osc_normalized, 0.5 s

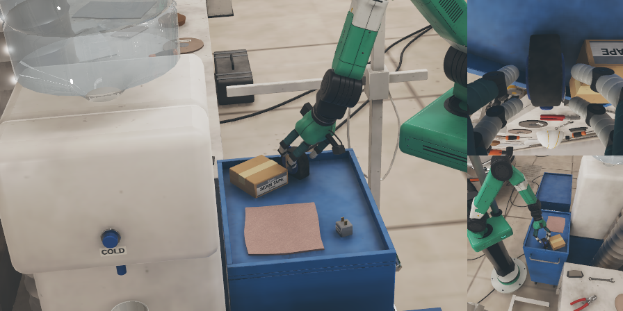R 331 338 63, 53 -9 -84, 17 99 0, 48, tips 18 -32 147, 18 32 147, -18 32 147, -18 -31 147. Camera -661 1620 970, 60 -64 -49, -75 -66 -6

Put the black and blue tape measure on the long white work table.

[0.008, -0.003, -0.025, 0.000, 0.000, 0.000, 0.61, 0.000, 0.083, 0.000, 0.000, -0.080, -0.001, 0.000, -0.077, 0.000, 0.000, 0.073, 0.000]
